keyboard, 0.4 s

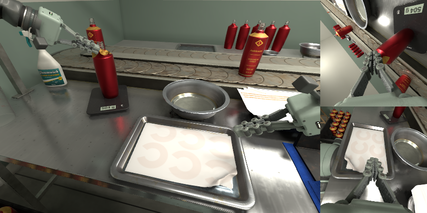R 211 279 288, -72 64 27, 36 0 93, 0. L -233 144 557, 70 55 46, -59 80 -5, 1. Camera 387, 0 58 82, 100 0 0

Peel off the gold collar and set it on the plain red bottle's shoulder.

L> a7 f6 w1 k2 e1 l9 x1
